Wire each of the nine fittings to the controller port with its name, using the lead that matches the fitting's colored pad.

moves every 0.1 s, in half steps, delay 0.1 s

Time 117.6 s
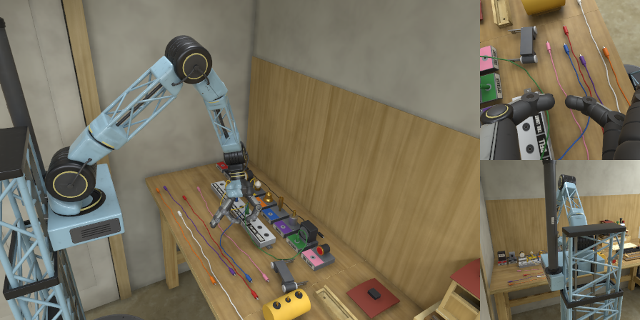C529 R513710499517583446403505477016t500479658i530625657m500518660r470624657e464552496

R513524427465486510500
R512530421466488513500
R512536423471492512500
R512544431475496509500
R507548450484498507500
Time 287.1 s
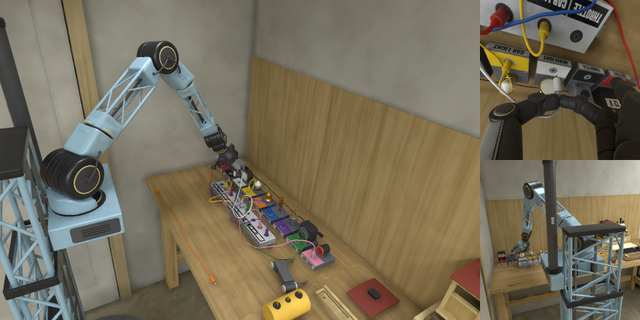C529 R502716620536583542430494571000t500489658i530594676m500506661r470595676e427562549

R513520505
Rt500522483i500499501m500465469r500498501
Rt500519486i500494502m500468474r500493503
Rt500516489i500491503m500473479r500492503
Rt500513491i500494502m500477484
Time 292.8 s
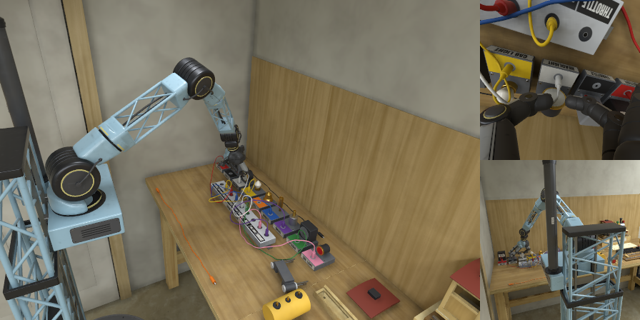C529 R506716620520594527431494572018t500477658i530624658m500518661r470625657e460569527

R494400488t500502500
R492404480496498499500t500503500
R489424457492496498500
R486454427488492497500
R485482404481488496500
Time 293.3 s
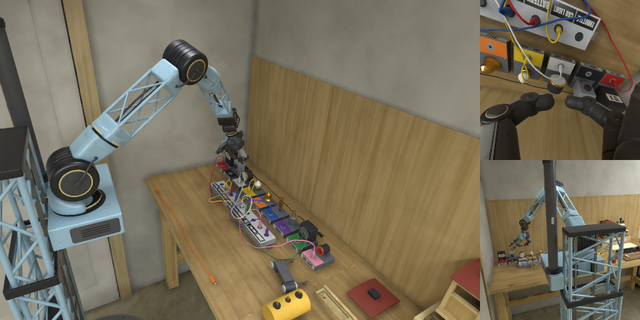C529 R504696612521595524429498570016t500479657i530623658m500518661r470625657e455553515

R483502396475482494500
R481514395471480493500
R483518396471478493500
R482516397471476493500
R484518400469476493500
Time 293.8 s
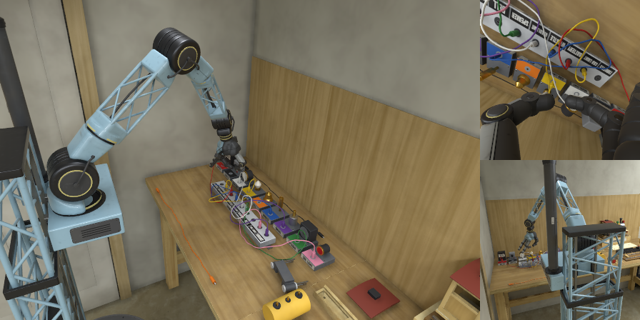C529 R499698585524597506418517554015t500480657i530623658m500518661r470625657e450545510

R485516406468474495500
R486516411470474495500
R486516411470474497500
R485516412470476497500
R484514416470476497500
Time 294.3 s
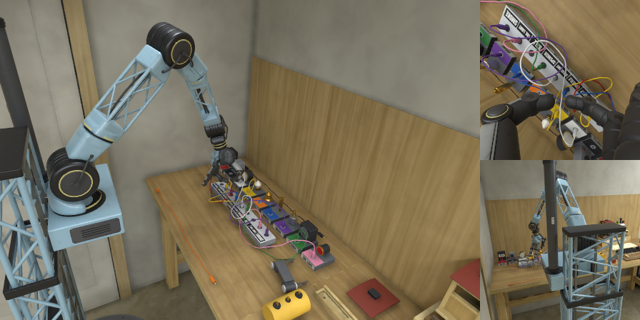C529 R495702561529595488409531528015t500480657i530623658m500518661r470625657e446542509

R486514419469474499500
R486514417469474501500
R488514417469476501500
R486514419469476501500
R486514419469476501500
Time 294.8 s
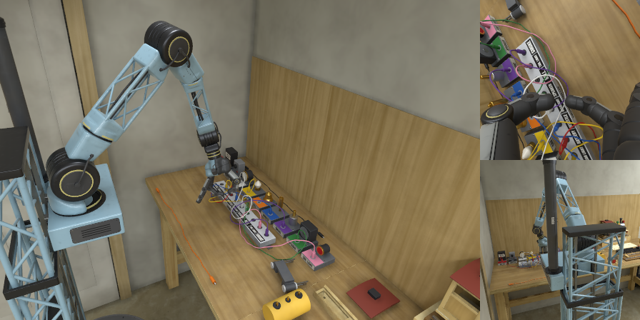C529 R492705540533590471406534498015t500480657i530623658m500518661r470625657e445541511

R486514419469476503500
R486514417468476505500
R486514417470476507500
R485514414470478507500
R487514415470478507500e515516506
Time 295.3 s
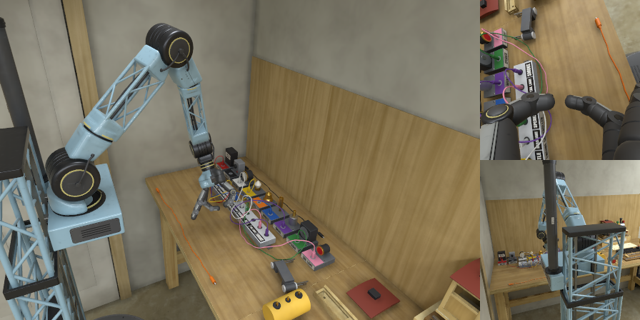C529 R489708518537582456408525470015t500480657i530623658m500518661r470625657e445543513

R485514412469480509500
R484514406469480511500
R483514402468482513500
R482516399468484513500
R483520396468488515500
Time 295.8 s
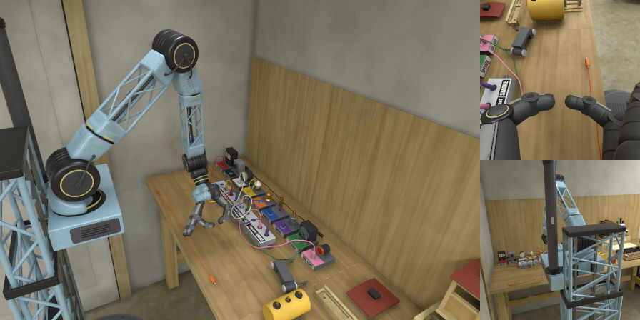C529 R485712494538572442414505450015t500480657i530623658m500518661r470625657e450548515

R482524398472490516500
R485528404476494515500
R486536419481498512500
R488542438486500509500
R494548462
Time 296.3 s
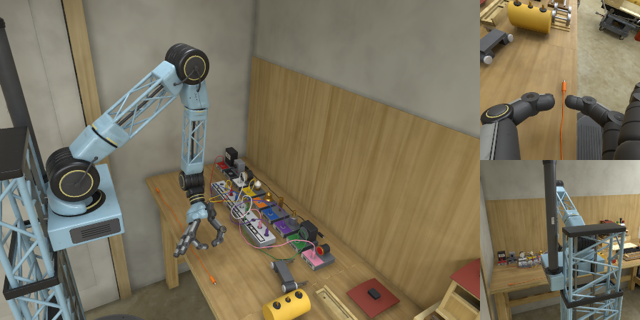C529 R481720472533564431417485446015t500480657i530623658m500518661r470625657e460560517

R496542483e531546509
R499526496
hold
hold
hold
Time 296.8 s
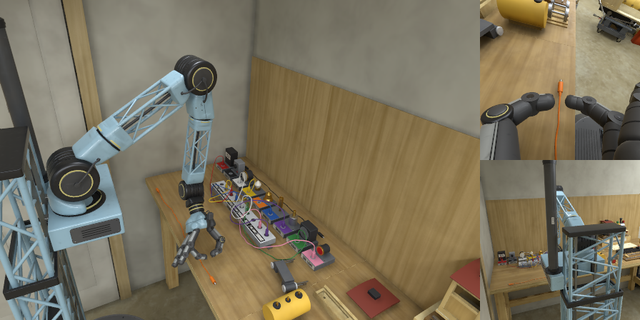C529 R480725469533563430417484446015t500480657i530623658m500518661r470625657e464566519

R502524482500502502500
R502550464500504502500
R503564462500506500500
R504560474
R501550486
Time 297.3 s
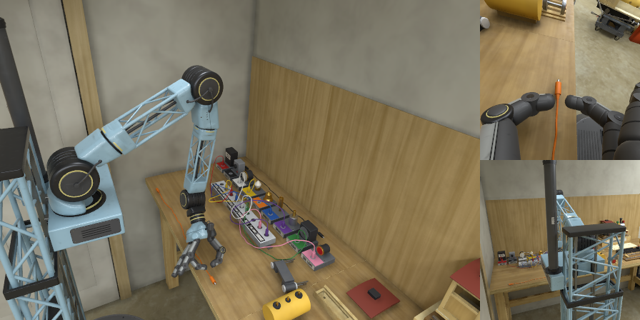C529 R481736463531563429415483449015t500480657i530623658m500518661r470625657e471578520

R499538494
R500520498
hold
R498506500t500499501
R498506500499500504500
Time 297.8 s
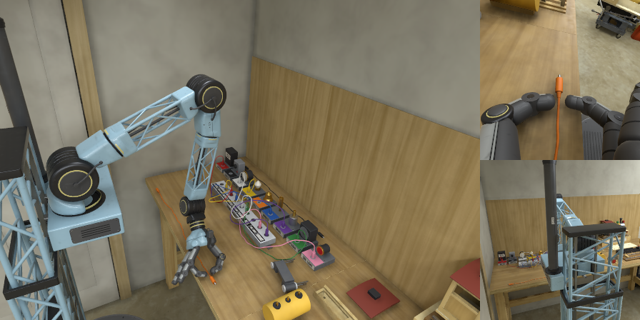C529 R481741462531563429415485449015t500480657i530623658m500518661r470625657e473582521

Rt500499502
hold
hold
Rt500502501m500496499
Rt500504501m500494500
hold
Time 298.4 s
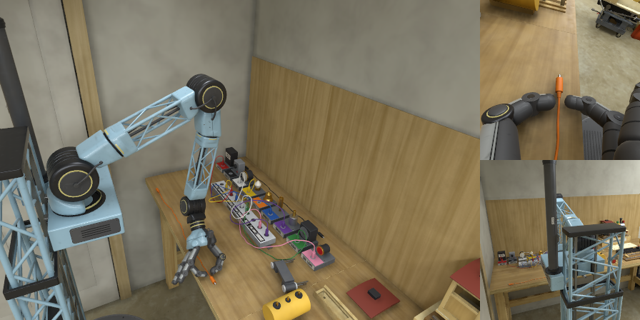C529 R481741463531564429415485449011t500481657i530623658m500515660r470625657e473582520

Rt500504501m500495500
Rt500504501m500495500
Rt500504500m500495499
Rt500504500m500496500
Rt500504500m500497500
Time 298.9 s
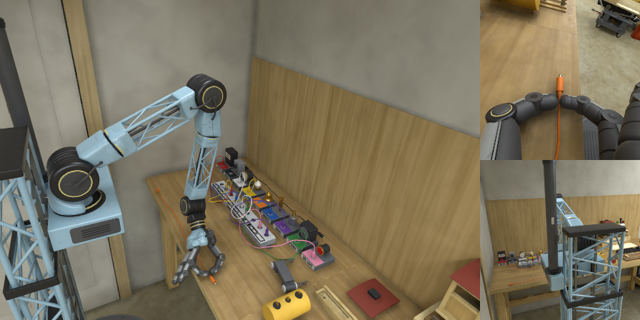C529 R481741463531564429415485449000t500485658i530623658m500508660r470625657e473582521

Rt500504500m500495500
Rt500504500m500495500
Rt500504500m500499499
Rt500503498i500501499m500494496r500499501
Ri500499500m500493496r500496503
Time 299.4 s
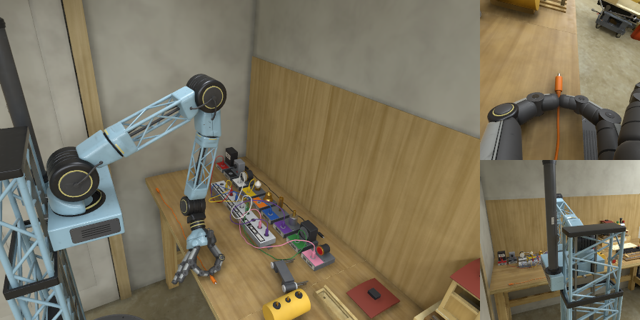C529 R481741463531564429415484449000t500487658i530623658m500507661r470625657e473582521

Rt500503498i500499501
R498502498r500496504
R498494498i500501499r500497502
R498488498r500497502
R500480498
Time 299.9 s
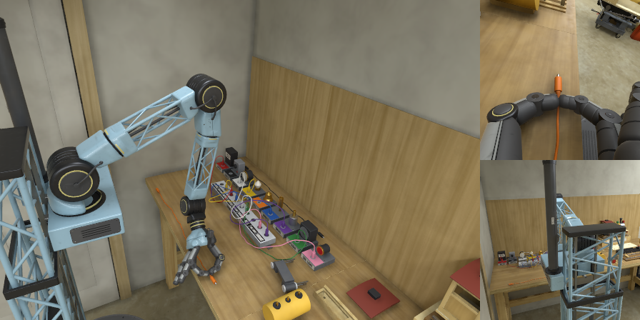C529 R481740462530564429416483449000t500487658i530621661m500506661r470618662e472581520

R500472500i500498501r500499501e493472486
R500464500t500504498i500496503m500492496r500497503
R500450498t500505497i500494504m500492495r500496503
R500434500i500494505m500491494r500494504
R500440500t500506497i500494504m500490494r500495504
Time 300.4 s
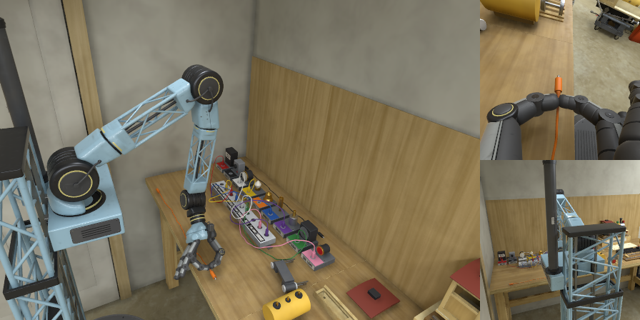C529 R481729462530564429416483449000t500487658i530615664m500506661r470614665e468569516

R500468500i500495504r500496503
Rt500507496m500489493
Ri500496502m500488492r500497502
Rt500508496r500496502
Ri500497502m500487492r500496502
